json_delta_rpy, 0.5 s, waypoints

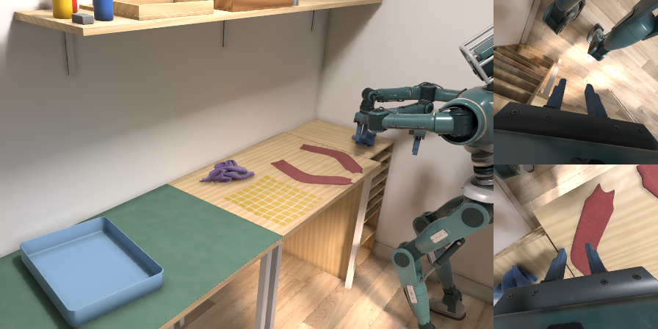R 534 57 913, 1 7 -100, 11 99 8, 36. L 272 15 912, -3 7 -100, -43 90 8, 36. Base. Camera -494 2077 1723, 60 -69 -41, -74 -68 6

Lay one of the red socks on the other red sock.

{"right": {"position": {"x": 0.6, "y": 0.6, "z": -0.4}, "rotation": {"roll": -0.1, "pitch": 0.1, "yaw": 0.0}}, "left": {"position": {"x": 0.6, "y": 0.7, "z": -0.2}, "rotation": {"roll": -0.1, "pitch": 0.1, "yaw": 0.0}}, "base": {"forward": 59.6, "left": 63.5, "turn_left": 1.6}}
